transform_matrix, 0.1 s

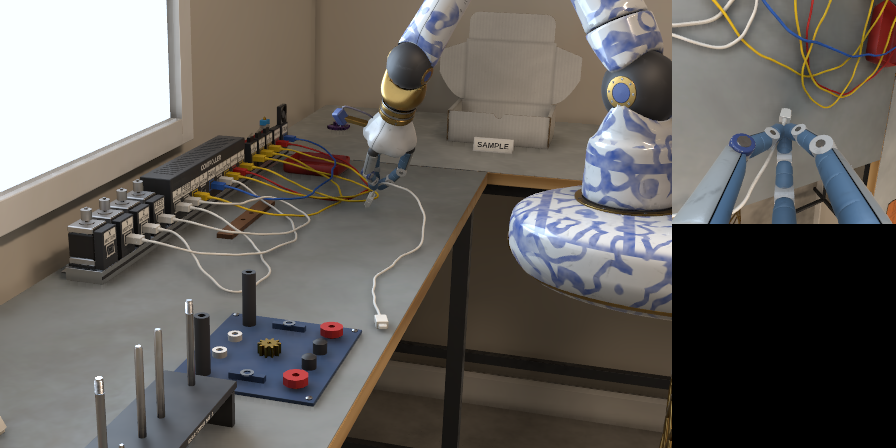R 482 -152 69, 28 -39 -88, -44 -86 24, 0, tips 0 -6 148, 5 3 149, -6 4 149. Base. Camera 111 1491 527, 25 -92 -31, -96 -27 2
matrix: 0.852 -0.445 0.278 0.482 -0.323 -0.862 -0.391 -0.152 0.413 0.243 -0.878 0.069; gripper: 0.000; thumb: 0.000 -0.006 0.148; index: 0.005 0.003 0.149; middle: -0.006 0.004 0.149
base: 0.000 0.000 0.000

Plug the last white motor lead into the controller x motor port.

matrix: 0.810 -0.539 0.230 0.475 -0.420 -0.808 -0.412 -0.161 0.408 0.238 -0.882 0.068; gripper: 0.005; thumb: 0.000 0.006 0.142; index: -0.011 -0.007 0.138; middle: 0.011 -0.006 0.138
